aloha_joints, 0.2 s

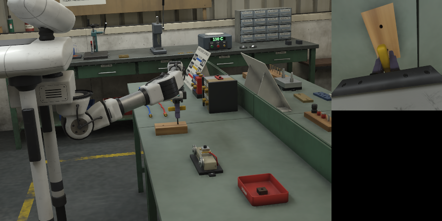R joints -12 103 -94 69 103 -91 84, 665 456 82, 0 -1 -100, 4 100 -1, 15. Torso joints 588. Base. Camera 387 -1581 675, 11 96 -27, 99 -12 -5
[-0.211, 1.792, -1.648, 1.213, 1.806, -1.589, 1.461, 0.14, 0.588, 0.000, 0.000, 0.000]

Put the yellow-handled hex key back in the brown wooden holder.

[-0.211, 1.789, -1.649, 1.213, 1.804, -1.587, 1.461, 0.31, 0.588, 0.000, 0.000, 0.000]
